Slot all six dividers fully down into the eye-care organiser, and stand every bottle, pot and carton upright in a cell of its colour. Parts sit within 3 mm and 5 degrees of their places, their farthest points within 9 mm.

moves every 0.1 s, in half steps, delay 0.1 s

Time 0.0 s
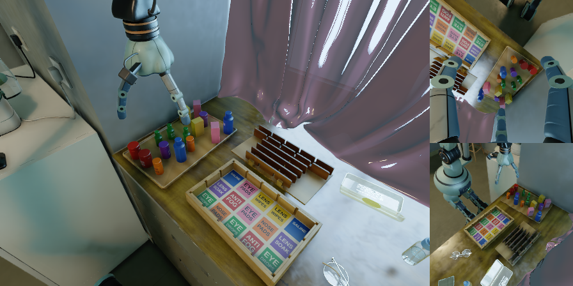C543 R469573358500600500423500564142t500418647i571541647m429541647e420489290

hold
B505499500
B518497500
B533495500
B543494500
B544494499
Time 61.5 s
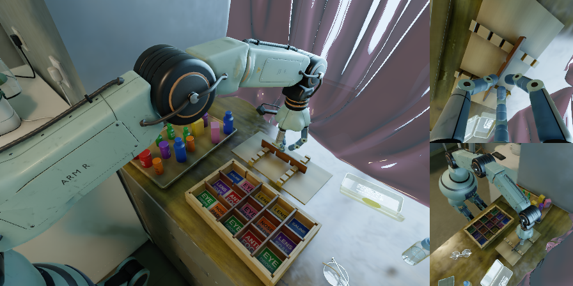C543 R554627379500600499575501566016t500484647i513508647m486508647e485545330

hold
hold
hold
R500508500
R500516498
R500524498
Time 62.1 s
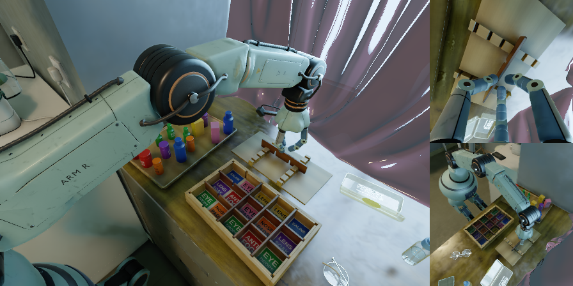C543 R554629378500600500575500566016t500484647i513508647m486508647e485545330

R500526500
R500520500
R500512500
hold
hold
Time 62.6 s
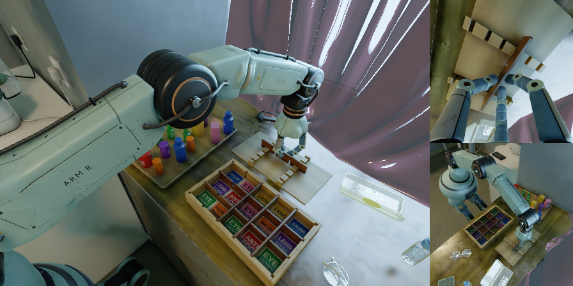C543 R554634378500600500575500566016t500484647i513508647m486508647e485547330

Rt500506500i496497500m504497500
hold
Rt500506500i495497500m505497500
Rt500501499i499499499m505497499
Ri500500499m506497499
Rm506496499
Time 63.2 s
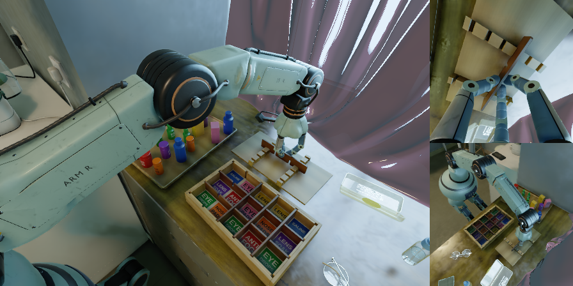C543 R554633378500600500575500566008t500488648i510506647m490506647e485547330

Rt500502499i500499500m501499499
Rt500514493i485491491m513491490
Rt500525485i473484479m526484477
Rt500531478i467480469m533479467
Ri470481471m531479468
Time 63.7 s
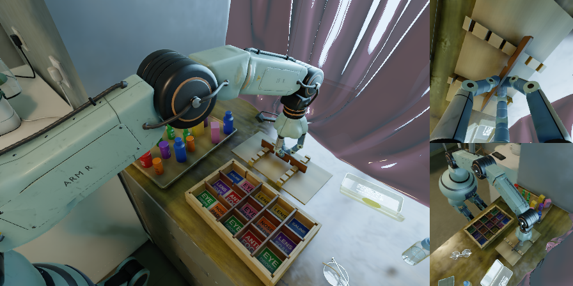C543 R554633378500600499575500566001t500490646i506505645m495505645e485547330

Ri470481470m530479469
hold
hold
R500484500
R498468500
R496450496500504500500
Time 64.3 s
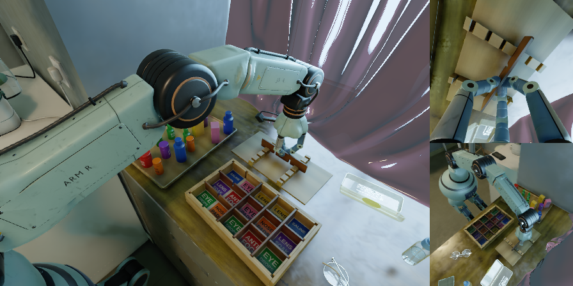C543 R554632378500600499575500566000t500490646i505505644m495505645e485547330

R490442493500512500500m531480468
R473456482500526500500
R456482469500540502500
R445496461500550502500
R439498456500558500500
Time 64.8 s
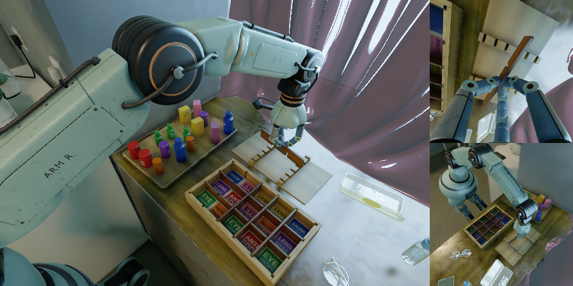C543 R548622374500600500586500550000t500491646i505505644m495505645e480533327

R435498454500562500500
R435498452500562500500
R435500452498562502500
R433500452498562502500
R435500454500560502500
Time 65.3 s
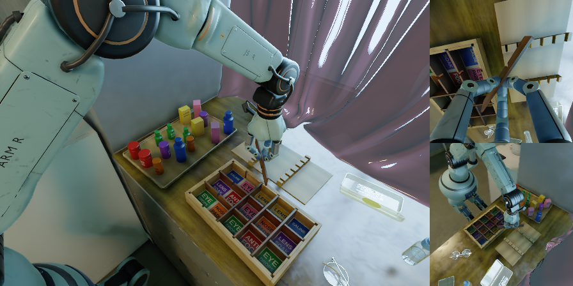C543 R531621361500600500600500495000t500491646i505505644m495505645e469513320

R437500454500560500500
R437500454498562500500
R437500456498560502500
R445500461500552502500
R456502469500542500500
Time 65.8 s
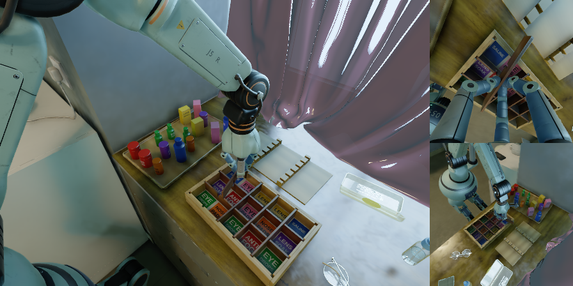C543 R512621347500600499578500438000t500491646i505505644m495505645e457500312

R473508482500526500500
R485514491500514502500
R496510496
hold
hold
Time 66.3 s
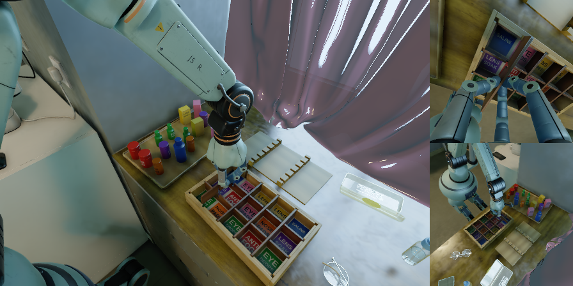C543 R506623344499600500566500425000t500491646i505505644m495505645e456499311

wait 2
R502504500498500500500
R502506500
R500510502
R498514500
R498512498
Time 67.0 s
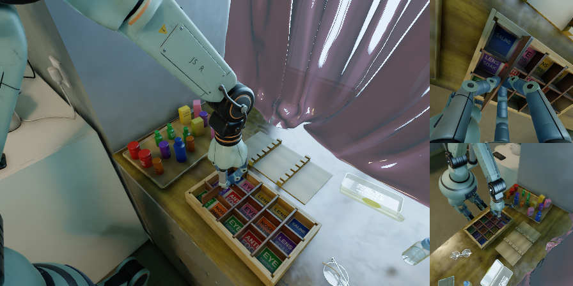C543 R507625344499600499566500425000t500491646i505505644m495505645e457500312

R498508496
R498508498
R500508500
R500510500t500528480
R500510500
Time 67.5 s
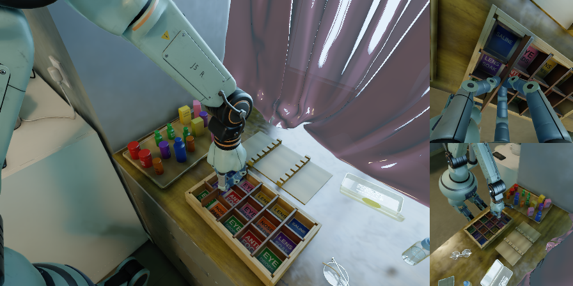C543 R506627344499600499566500425000t500491646i505505644m496505645e458500312

R500508500
hold
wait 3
Rt500515491i483489487m518488486
Rt500501500i499500500m501500500
Rt500498500i502501500m498501500
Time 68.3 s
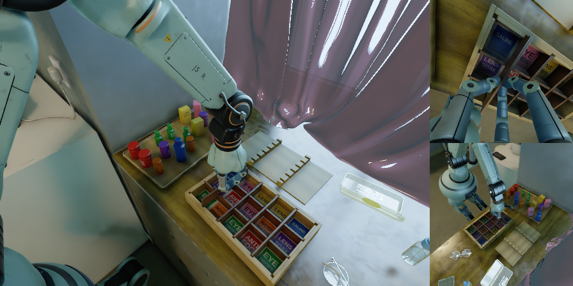C543 R506628344499600499566500425000t500490646i506505644m495505645e458501313

Rt500497500i502501500m497502500
hold
hold
Ri501500500
hold
R500492500502500500500t500489500i512506501m488506501
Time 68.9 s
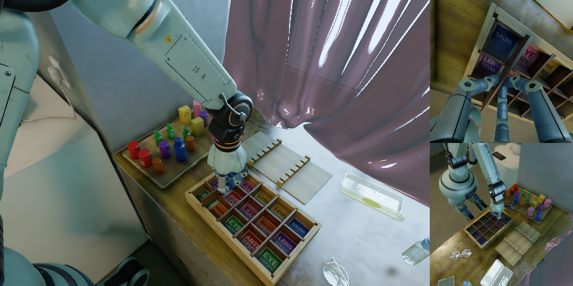C543 R506629344499600499566500425007t500487646i508507645m492507645e458501313

R500480500504500502500t500486500i514507501m485507501
R498472500506500506500i513506501
R494472500506500506500m492503500
R486478501506500506500i504501501
R478486499506500506500
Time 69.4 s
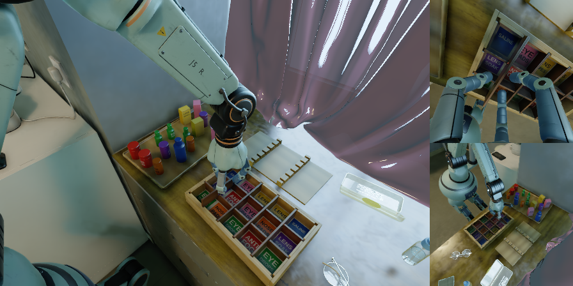C543 R506624344496600503566505425037t500473646i522513646m478514646e456499310

R478494499504500506500m499500501
R484502501
R490508503
R496514500
R500518498
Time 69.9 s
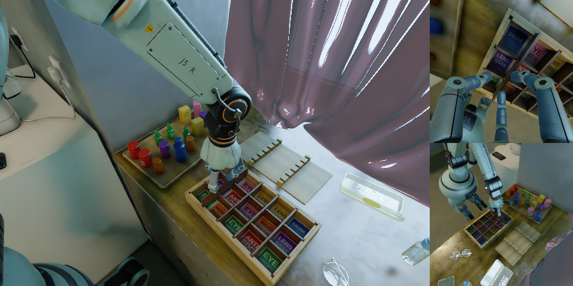C543 R501622344493600506566509425039t500473646i524514647m476514647e454497309

R500520500
R500522500
R500524500
R500526500i502501501
R500526500
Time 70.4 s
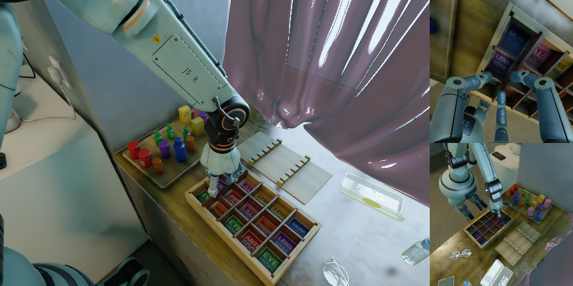C543 R501628344493600506566509425038t500473646i523513646m476514647e457500311

R500520500
Ri502502501m499500500
R498512500
Ri503503502m499501501
hold
R498502500502498502500
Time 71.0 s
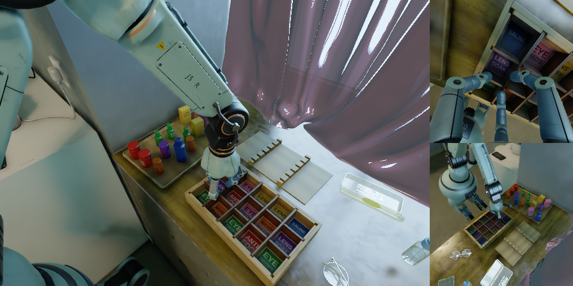C543 R501630344494600506566509425038t500473646i523513645m476513646e458500312

R498488500
R490466505500496500500t500502500i498499500m502498500
R477444514498492500500t500512496i483490493m516491493
R457448523498482498500t500523489i470482482m529483483
R438474534498472498500t500503500i495497499m505497499
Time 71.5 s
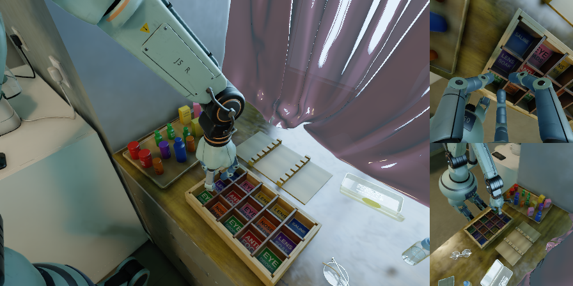C543 R497621346493600505570509429021t500480644i515509644m485509643e453497309

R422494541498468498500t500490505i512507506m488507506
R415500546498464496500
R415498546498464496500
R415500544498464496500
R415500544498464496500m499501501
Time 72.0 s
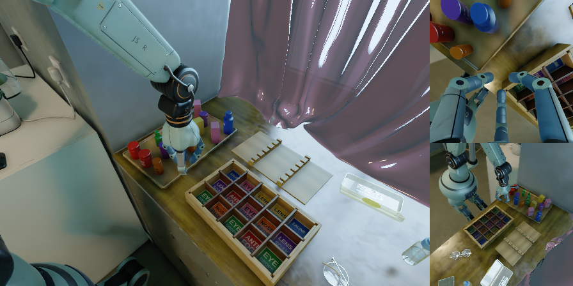C543 R475619357496600501589504454032t500475647i521512646m479512646e443493310

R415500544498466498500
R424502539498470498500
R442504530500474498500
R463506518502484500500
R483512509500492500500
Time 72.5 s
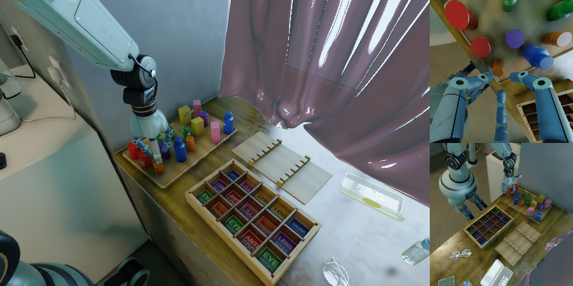C543 R456620366500600499598500481034t500475647i521512646m478513647e436492313

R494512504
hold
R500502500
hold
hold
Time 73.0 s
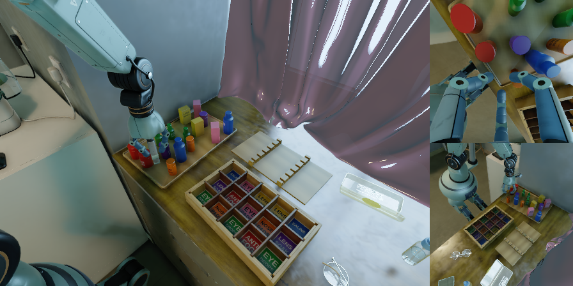C543 R455622367500600499599500483034t500475647i521512646m478513647e436493315

hold
R506494500500502500500
R512490499500506500500
R526488496502514500500
R538492496502520500500
R540498495500520500500
